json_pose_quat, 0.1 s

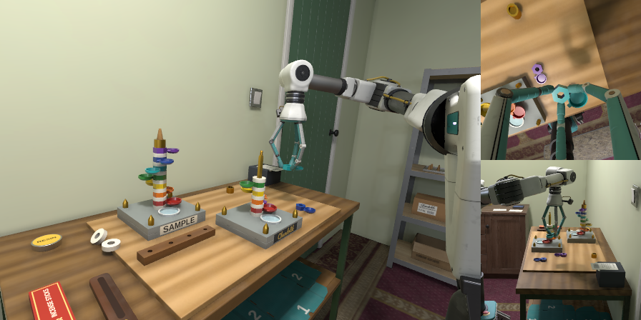R 468 -250 155, 0 -1 -100, -86 -52 0, 28, tips 0 -20 198, 18 10 199, -17 10 199. Base. Camera 153 497 310, 55 -81 -18, -82 -57 7
{"arm": {"position": [0.468, -0.250, 0.155], "rotation": [0.003, 0.871, -0.491, 0.002], "gripper": 0.028, "thumb": [0.000, -0.020, 0.198], "index": [0.018, 0.010, 0.199], "middle": [-0.017, 0.010, 0.199]}, "base": [0.000, 0.000, 0.000]}

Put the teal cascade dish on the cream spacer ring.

{"arm": {"position": [0.467, -0.222, 0.179], "rotation": [0.001, 0.756, -0.655, -0.003], "gripper": 0.013, "thumb": [0.000, -0.011, 0.196], "index": [0.004, 0.003, 0.195], "middle": [-0.005, 0.002, 0.195]}}
